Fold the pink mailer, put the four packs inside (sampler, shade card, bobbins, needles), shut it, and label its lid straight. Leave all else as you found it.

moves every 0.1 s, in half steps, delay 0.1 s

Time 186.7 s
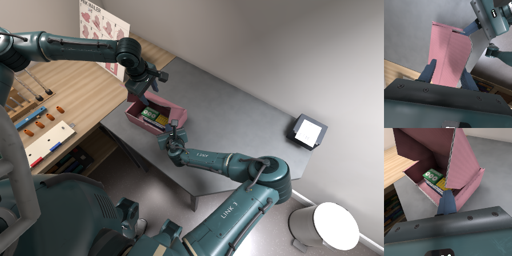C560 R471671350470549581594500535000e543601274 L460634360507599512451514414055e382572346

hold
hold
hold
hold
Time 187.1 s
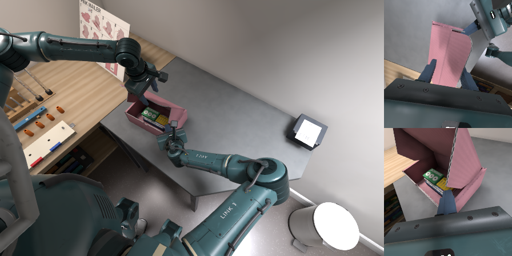C560 R470672350469549582593499536000e543603274 L460635360507599512451514414055e382572346

L496478503500498500500
L491456506
L486454523
L485470537
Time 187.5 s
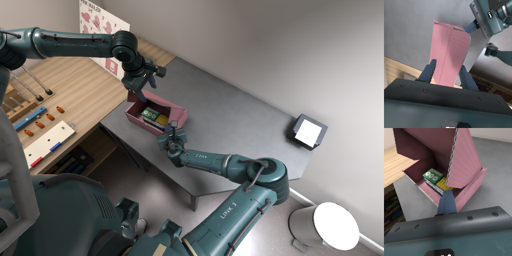C560 R471672350469549582593499536000e543603274 L458628362507599512451514414055e380569345

L491484530
L498496513
hold
hold
hold
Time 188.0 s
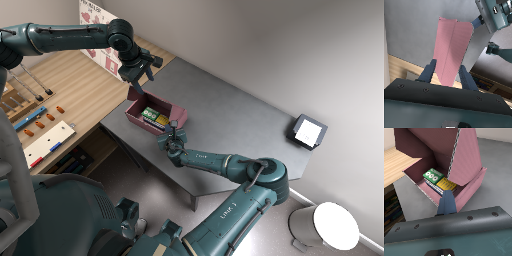C560 R470672350469549582593499536000e543603274 L457626366507599512451514414055e380569345

hold
L504502497
hold
L502500500
hold
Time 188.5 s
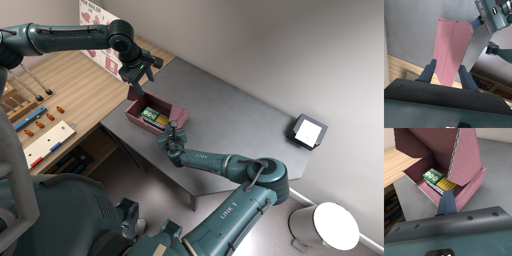C560 R470672350469549582593499536000e543603274 L457626365507599512451514414055e380569345

hold
L499480496
L499462492
L499468494
L500490498
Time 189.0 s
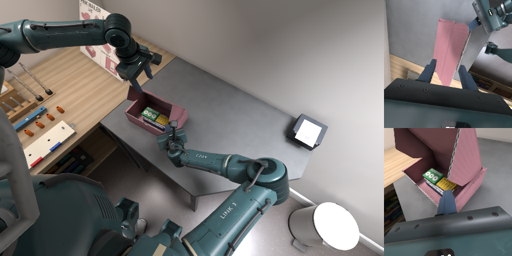C560 R471672350469549582593499536000e543603274 L457620364507599512451514414055e379567345

hold
hold
L518516529e522504500
L530532553
L523546538
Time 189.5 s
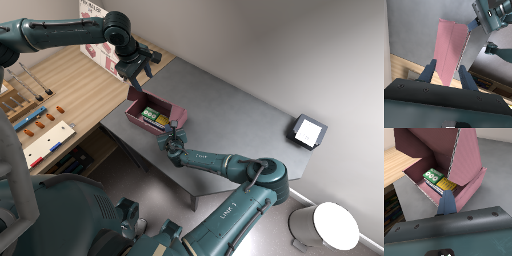C560 R470672350469549582593499536000e543603274 L459622368507599512451514414055e383569345

L505548507
L491538485
L486528478
L487526474
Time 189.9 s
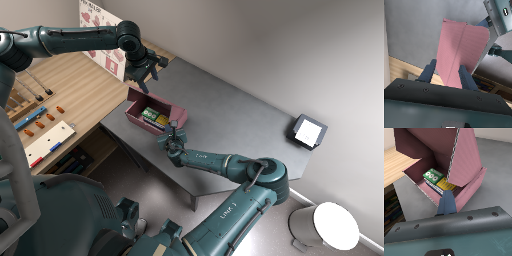C560 R470672350469549582593499536000e543603274 L459630369507599512451514414055e382572346

L487526476
L487528476
L488526478e486500501
L494518487
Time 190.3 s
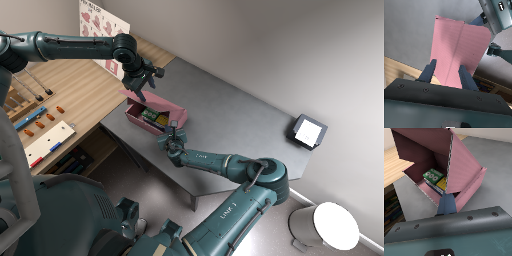C560 R470672350469549582593499536000e543603274 L456636363507599512451514414055e379573346

hold
hold
hold
L496518491
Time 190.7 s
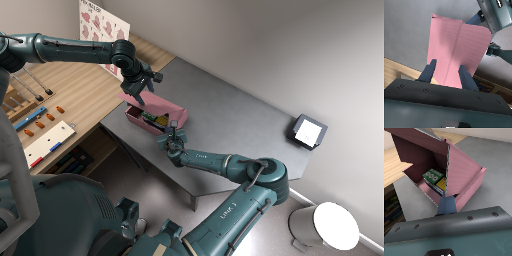C560 R470672350469549582593499536000e543603274 L456637362507599512451514414055e378573346

L491536483500500500503
L490548481
L494552487498500500510
L500554498
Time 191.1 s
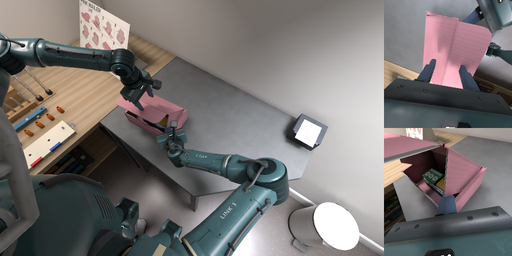C560 R470672350469549582593499536000e543603274 L454644359507599512452514414066e377576347

L505554507500500500503
L509552517
L512546522504500499488e517518503
R508514497 L512534522515500493500e504508501
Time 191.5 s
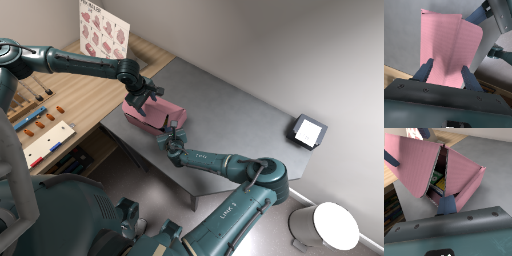C560 R470672350469549582593499536000e543603274 L455653361507599512451514414065e379581348

L510520521526500485479e490500500
L507514517531500482500
L505512513531500482500
L503510508520500488500
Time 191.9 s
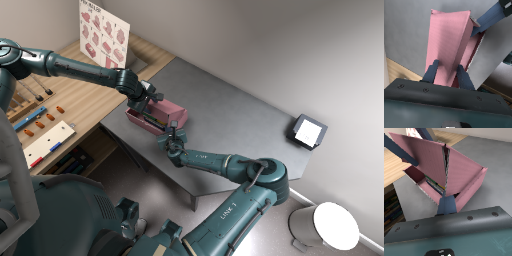C560 R471672350469549582593499536000e543603274 L457656364517594530454534418044e377580348

hold
hold
hold
R506504497e500490502 L503500508494500503500
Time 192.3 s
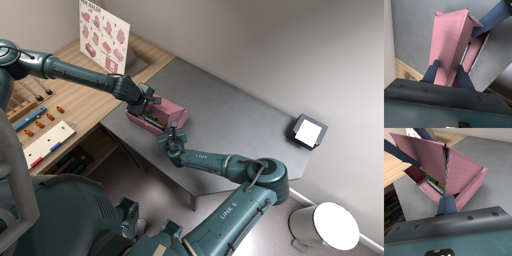C560 R471672350469549582593499536000e543603274 L457656364520591535455541421044e376581348

R505492495e499480504 L504496509491500506500
R507482482 L504496509493500505500
R510474468
R516468454
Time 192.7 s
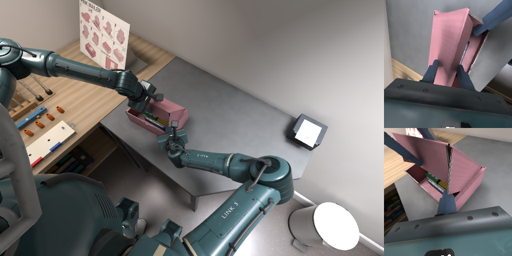C560 R472669348470550581594500535000e543600274 L458655366517593531453535419045e377580348

R520464445 L500502500502498498500
R523460439 L495514495515498491500
R522462441e539488436 L492528489526500485500
R513476461 L491536485531500482500
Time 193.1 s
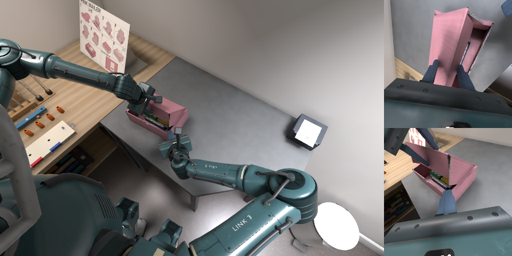C560 R477660334470550581594500535000e552594261 L457658365523589540456546423045e375582348

L492538487533500482500
L494540491533500482500e499540504
L495538493529500482500
L497524494518500488500
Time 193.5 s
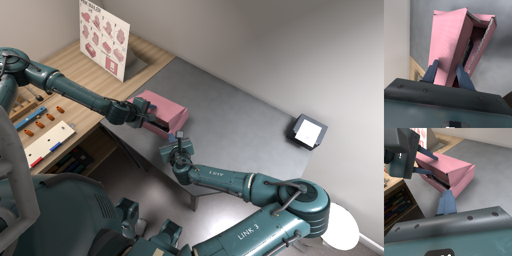C560 R477659333470550581594500535000e553594259 L456664362532575557463566435045e374587348

L500512498
hold
hold
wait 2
R500502500
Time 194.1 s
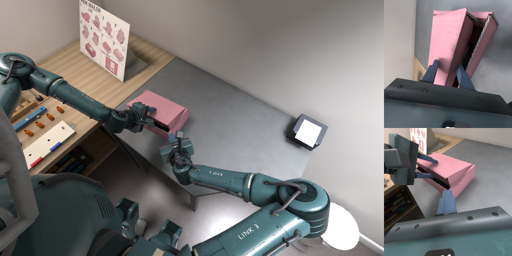C560 R477660333470550581594500535000e553594259 L456666362535571561465571438045e374592349

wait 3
L497500496483500509500
L494496491465500521500
L494490487458500524500
L495490485459500522506
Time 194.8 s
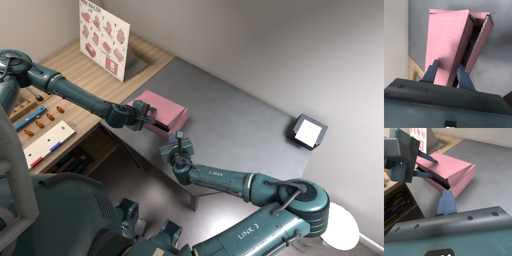C560 R477660333470550581594500535000e553595259 L455666361529580552461560430045e374588349

L495494485470500516500
L495500487483500509513
L494508489493500505500
L494512489496500503504
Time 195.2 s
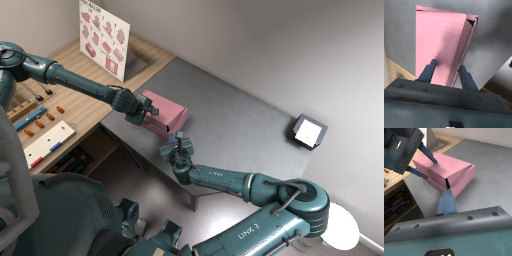C560 R477660333470550581594500535000e553595259 L454664358519593533454538420060e376583348

L494518491
L495526493e502506500
L495532495500500500500
L497534494
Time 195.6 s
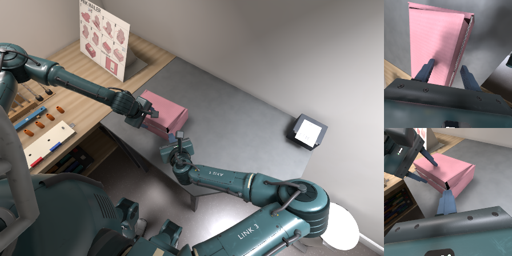C560 R477660332470550581594500535000e553595259 L453668356519593532454537419064e376585348

L497536496
L497536496
L497524496
hold
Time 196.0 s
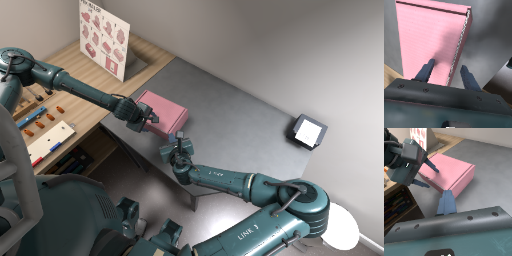C560 R477660333470550581594500535000e553595259 L452674355519593533454538419064e377588349

hold
hold
Re504512491
Re509528480
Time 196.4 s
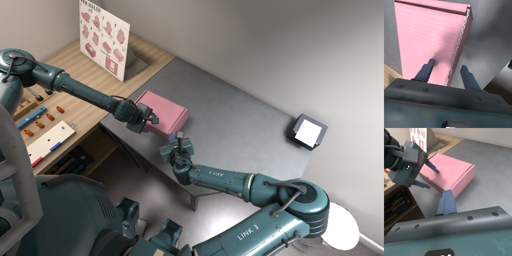C560 R477660333470550581594500535000e553595259 L452675355519592534454539420064e377588349

Re511544470
Re510552466
Re508554464
R500502500500498500500e504550467
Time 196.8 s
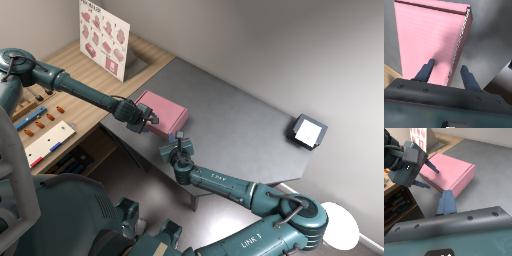C560 R477660333470550581594500535000e555603254 L452675355519592534454539420064e377588349

Re500546469
Re496548470
Re496546470
Re496532480
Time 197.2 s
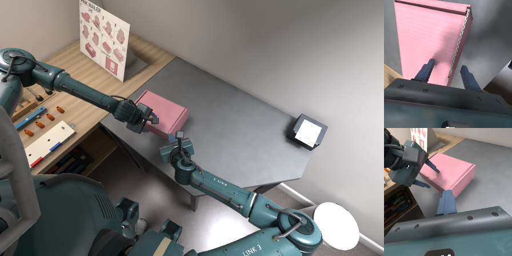C560 R477660333469550581593500536000e555613247 L452675355519592534454539420064e377588349

hold
hold
R500500500
hold
R508500501500500498510 L498502498
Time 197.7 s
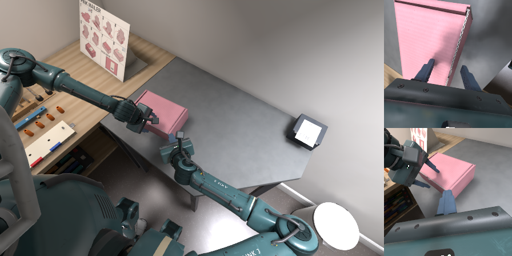C560 R477660332469550581593500536000e555617245 L452675355519592534454539420064e377588349

R547502499497502486506 L498468498
R589504496495502474505 L498432500496500503494
R613502493496502468500 L497418515496500503500
R615502493496502468500 L490432532492500503486
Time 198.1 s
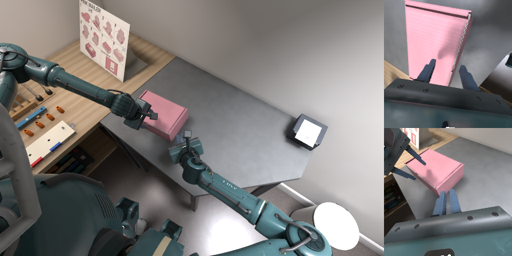C560 R493660332478556580593486535010e559610238 L452664356518593532454536419058e374582348

R615504495496502468500 L480454557487500506500
R613504495496502468505e512456457 L471472573481500510480
R613504495496502468500 L468482581480500512500
R615502495496502466503 L469482585480500512479
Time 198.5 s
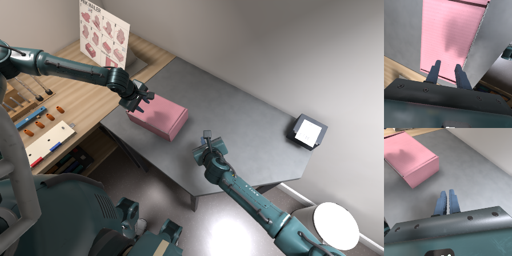C560 R514661331491560579588468534008e561603230 L447657368513597522452525416031e370579347

R615502493496502466500 L469484583480500512500
R615500493496504468500 L468484581480500512479
R615502493496504468500 L468484581480500512500e542506505
R613502495496502468504 L471484575484500511500e550508505
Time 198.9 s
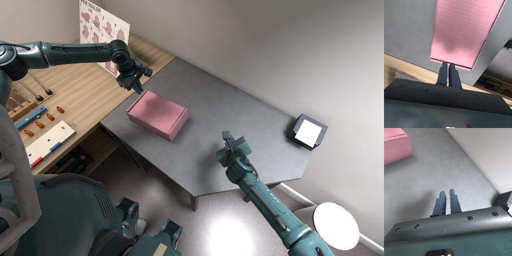C560 R539661330508563577579448534011e561598223 L441653386504600507451508413001e372582348

R613500495496502468500 L483488550491500508500
R613500493496502468503e501488492 L492496522496500503500
R615500493496504466500
R617498495496504466500
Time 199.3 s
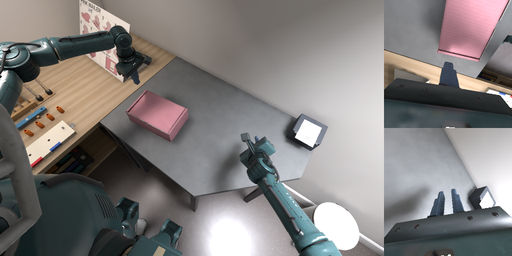C560 R563661329523561576565432535018e561596219 L437651394500600499451500413000e380583348

R615500493496502468500
R615498493496502468504
R615498493496504466500
R613498495496504466500
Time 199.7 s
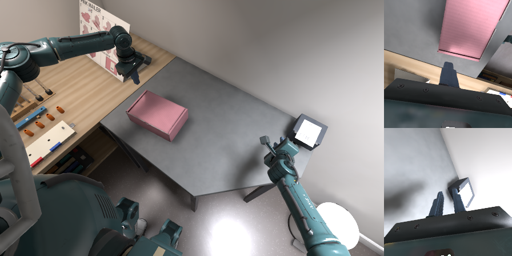C560 R591661327541555573545418536022e561596220 L437651394500600500451500413000e380583348

R609498494496502468500
R599496494497502472500
R566498496499502482500
R528498499499502492503
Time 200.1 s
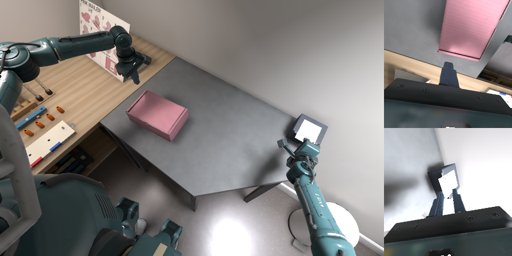C560 R611661326552548571529412538022e561599224 L437651394500600500451500413000e380583348

hold
R500498500500500498500
hold
hold
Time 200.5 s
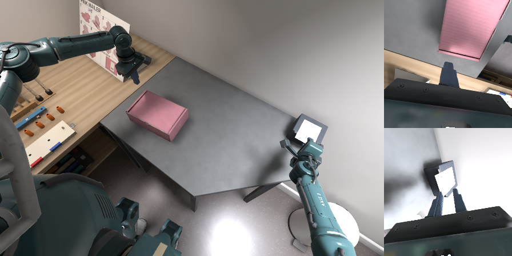C560 R611661326552547571527412538025e561599224 L437651394500600500451500413000e380583348

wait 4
L498498498
hold
hold
hold
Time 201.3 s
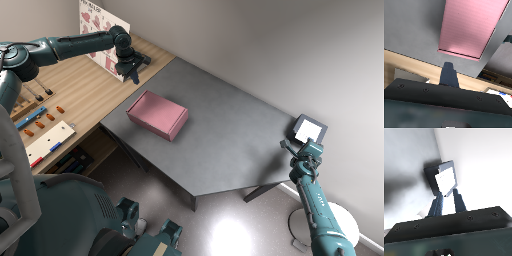C560 R611661326553547571528412538025e561599224 L437651394500600500451500413000e379583348

R503514506511500492500
R506526509521500484500
R508538511525500481497
R508536513529500478500
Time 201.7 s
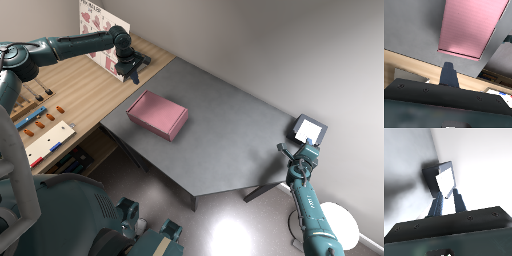C560 R612665327555536575521407530025e561605224 L437651394500600500451500413000e379583348

R506534513527500481500
R511528516520500486500
R517516523512500490500
R520506529
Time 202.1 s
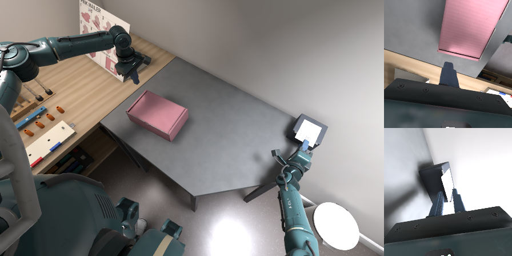C560 R615672330559517579510401514022e557620228 L437651394500600500451500413000e379583348

R517502525
hold
hold
hold
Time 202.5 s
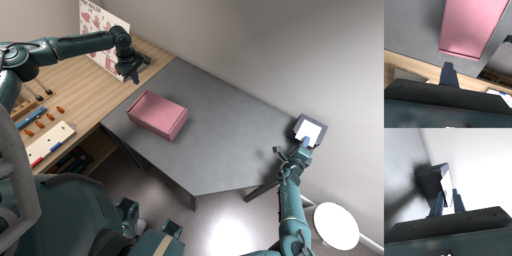C560 R617672334559515579509401513022e555623234 L437651394500600500451500413000e379583348

R500498500500500500478
hold
hold
hold
hold
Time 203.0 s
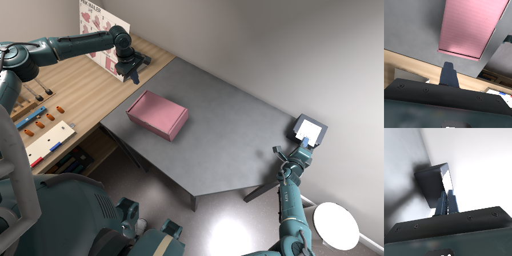C560 R617672334559516579509401513001e555623234 L437651394500600500451500413000e379583348

hold
hold
hold
R500488498
R497474496
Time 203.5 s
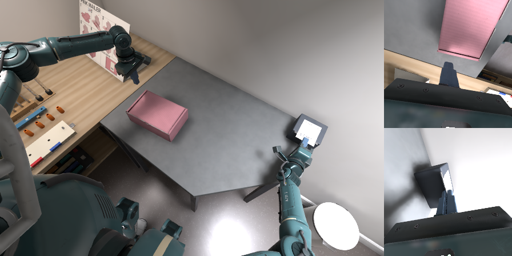C560 R617672334559515579509401513000e555623234 L437651394500600500451500413000e379583348

R494458491
R488448488
R476448490
R461458497
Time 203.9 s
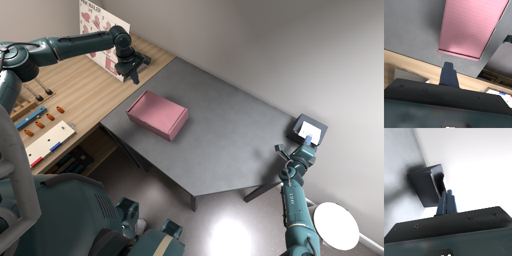C560 R615662333559515579509401512000e558617227 L437651394500600500451500413000e379583348

R434474506500498500500
R409490513
R396500519500496500500
R394502520
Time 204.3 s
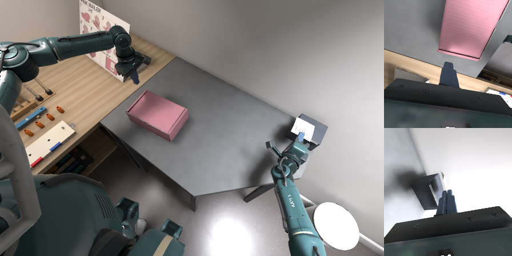C560 R603657334558515580509401512000e559614224 L437651394500600500451500413000e379583348

R392500520500498500500
R390500520498498500500
R392500522500496500500e495512527
R392502522500496500500
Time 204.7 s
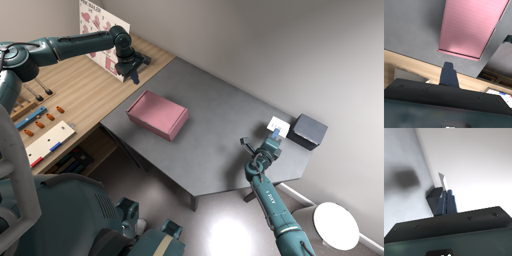C560 R577657338557516581509401513000e558617227 L437651394500600500451500413000e379583348

R390500522
R392502520500498500500
R392500522500496500500
R392500522e479530551
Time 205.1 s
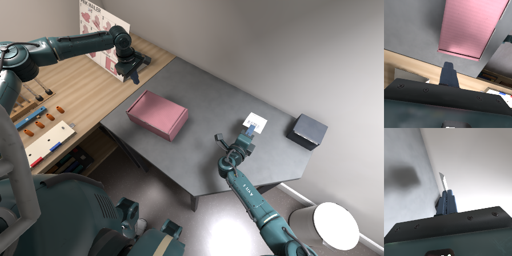C560 R553657343555516582508401513000e554623235 L437651394500600500451500413000e379583348

R390500522500498500500e474532558
R392500522500498500500e468536559
R390502520500496500500e462538558
R392502520e456536559
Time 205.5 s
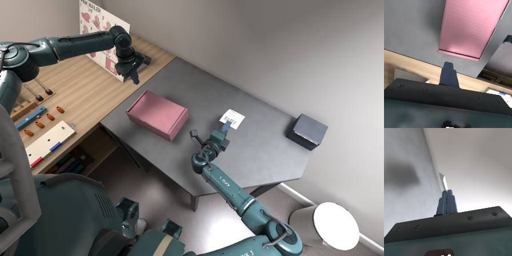C560 R530657347554516583508401513000e548631247 L437651394500600500451500413000e379583348

R392500520500498500500e448536560
R392500522500498500500e442536562
R392502520500496500500e438534560
R392500520e433530557
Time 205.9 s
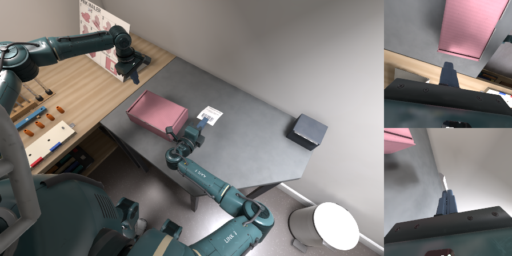C560 R507657351552516584508401513000e536638260 L437651394500600500451500413000e379583348

R392500520500498500500e425526557
R390500522500498500500e420522553
R390502522500496500500e418518550
R392500520e415514546
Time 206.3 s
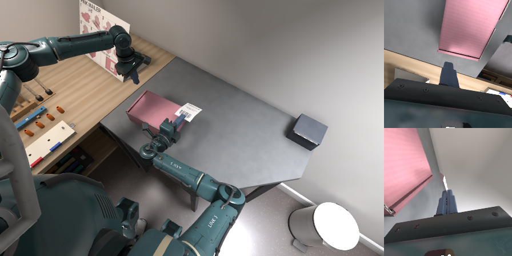C560 R487657355551516585508401513000e523642269 L437651394500600500451500413000e379583348

R394500520500496500500e412512541
R396502519e413508534
R423516514
R453526509
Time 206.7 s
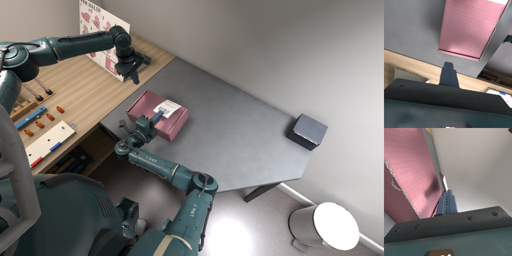C560 R461657360549515586507401513000e501645279 L437651394500600500451500413000e379583348

R480522504
R492510501
hold
hold
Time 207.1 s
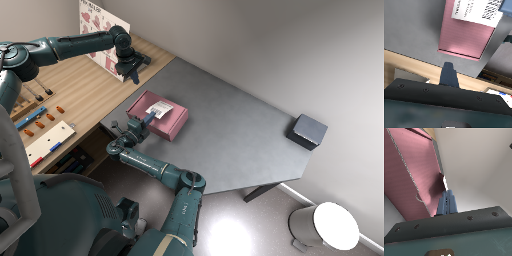C560 R457661360549515586507401513000e498646279 L437651394500600500451500413000e379583348

hold
R500508500 L539510481
R500518500 L576518461
R500524500 L595522452
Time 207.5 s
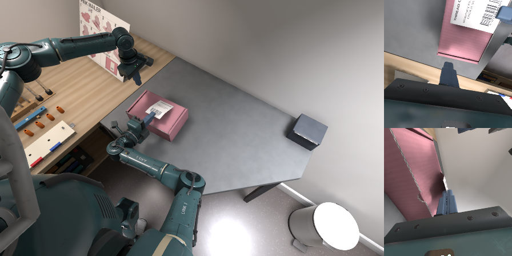C560 R457663360549516586508401514000e498647279 L445653390500600500451500413000e384584348

R500522498 L593522454e574506492
R497520496 L589524453
R499520496 L584524458
L561536468500498500500
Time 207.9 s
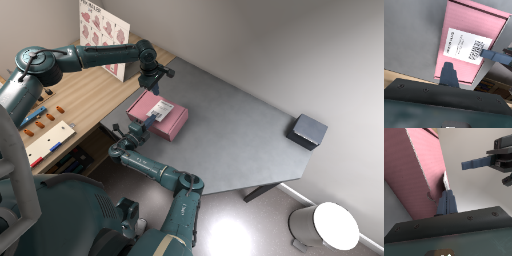C560 R457667360549515586508401513000e497648278 L461657382500600500451500413000e396586347

R498504500 L535546481
L513548494
L504546499
L500538500
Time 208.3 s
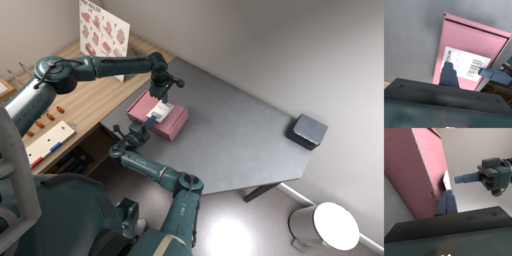C560 R457668360549515586507401514000e496648277 L468668378500600500452500412000e404593345

L500526500
L500512500
hold
hold
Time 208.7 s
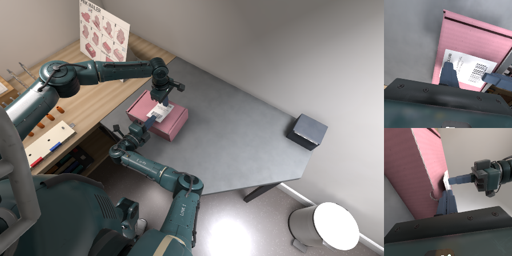C560 R457668360549515586508401513000e496648277 L468671378500600500452500412000e405595345

R500498500500500500510
hold
R500496500
R499498496
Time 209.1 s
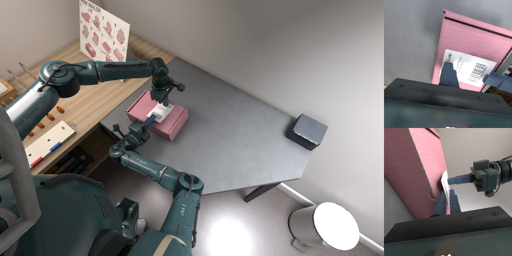C560 R457667360549515586508401513010e497648278 L468671378500600500452500412000e405595345

R491500485
R482500471
R479502463
R481502463500500500504e497506494
